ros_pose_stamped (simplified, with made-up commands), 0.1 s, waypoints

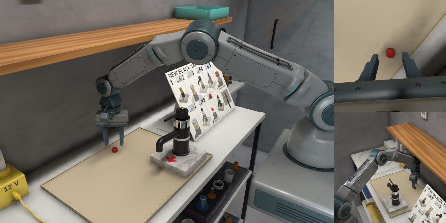R 682 205 854, 1 0 -100, 81 59 0, 46. Base. Camera 38 789 1378, 52 -74 -43, -82 -57 0
pose: {position: {x: 0.6819, y: 0.2046, z: 0.8537}, orientation: {x: 0.451, y: 0.892, z: 0.001, w: 0.003}}
gripper: {position: 0.0458}
base: {forward: 0.0000, left: 0.0000, turn_left: 0.000}

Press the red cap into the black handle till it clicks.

pose: {position: {x: 0.6836, y: 0.2029, z: 0.8404}, orientation: {x: 0.445, y: 0.895, z: 0.001, w: 0.000}}
base: {forward: -0.0001, left: 0.0000, turn_left: 0.000}
